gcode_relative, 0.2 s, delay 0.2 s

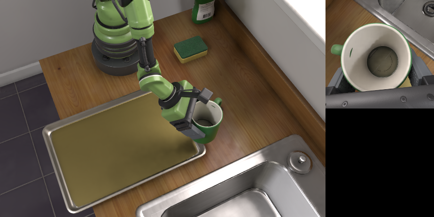R 321 -215 118, 71 5 -70, 7 -100 0, 78. Camera 370 -639 856, -17 49 -85, 94 33 0

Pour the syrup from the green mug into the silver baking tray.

G91 G1 X24.5 Y14.6 Z-14.7 A-0.1 B-0.1 C6.3 S68.5
